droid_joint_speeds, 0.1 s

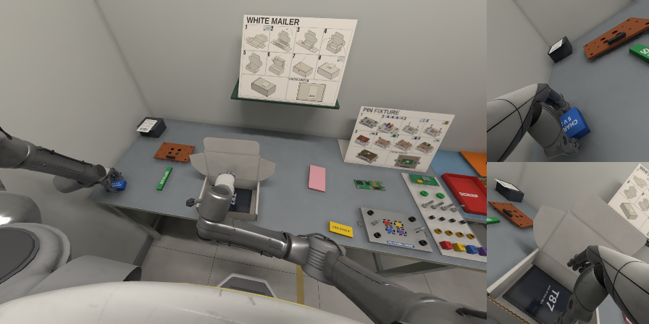R joints 29 -1 -74 102 -18 -98 75, 460 149 933, 14 1 -99, 99 6 14, 104, tips 9 -9 133, 24 112 135, 6 113 136, -11 113 131. L joints 60 78 -128 80 145 16 -14, 471 706 818, 0 0 -100, -95 -32 0, 43, tips 13 -18 134, 25 -77 135, 7 -78 135, -11 -78 132. Torso joints 855. Base. Head 10 50. Camera 130 17 1548, 63 10 -77, 17 -99 0

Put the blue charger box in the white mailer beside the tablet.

[0.00, 0.00, 0.00, 0.00, 0.00, 0.00, 0.00, 0.00, 0.000, 0.000, 0.000, 0.000, 0.000, 0.000, 0.000, 0.000, 0.000, 0.000, 0.000, 0.000, 0.03, 0.02, -0.02, 0.02, 0.02, -0.01, -0.02, 0.73, 0.000, 0.000, 0.000, 0.000, 0.025, -0.004, 0.001, 0.014, -0.004, 0.000, -0.014, -0.003, 0.000, 0.000, 0.000, 0.00, 0.00, 0.00]
